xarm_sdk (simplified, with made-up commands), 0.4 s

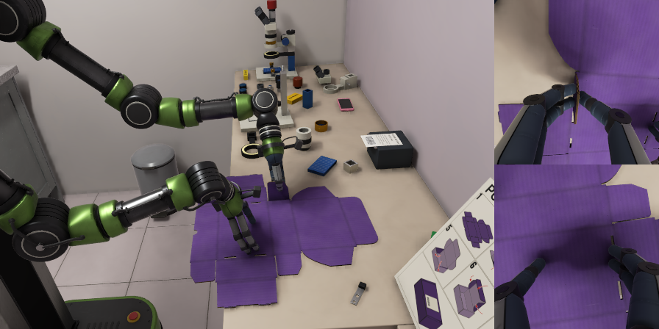R 621 -33 782, 38 -6 -92, -4 -100 4, 95, tips 0 -56 146, 12 55 147, -12 56 147. L 709 123 816, 11 -10 -99, 1 -99 11, 0, tips 0 7 145, 12 -8 146, -12 -8 147. Base. Camera 647 -809 1482, -2 85 -53, 100 -2 -8
right.set_servo_cartesian([620.8, -32.9, 781.5, 177.4, -22.4, -1.6])
right.set_gripper_position(639)
right.move_thumb(0.0, -56.5, 145.6)
right.move_index(11.5, 54.9, 147.0)
right.move_middle(-11.5, 55.9, 146.8)
left.set_servo_cartesian([709.3, 122.7, 815.7, 173.9, -6.1, 1.1])
left.set_gripper_position(0)
left.move_thumb(0.0, 7.5, 144.9)
left.move_index(11.5, -7.7, 146.3)
left.move_middle(-11.5, -7.8, 146.7)
base.move(0.0, 0.0, 0.0)

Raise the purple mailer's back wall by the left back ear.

right.set_servo_cartesian([619.5, -34.2, 767.4, 177.1, -22.0, -1.2])
right.set_gripper_position(631)
right.move_thumb(0.0, -56.9, 146.1)
right.move_index(11.5, 55.2, 146.9)
right.move_middle(-11.5, 51.9, 147.8)
left.set_servo_cartesian([699.3, 122.2, 820.6, 174.0, -17.9, 1.1])
left.move_thumb(0.0, -3.9, 139.3)
left.move_index(11.5, 1.0, 142.3)
left.move_middle(-11.5, 3.0, 141.8)
base.move(0.0, -0.2, 0.0)
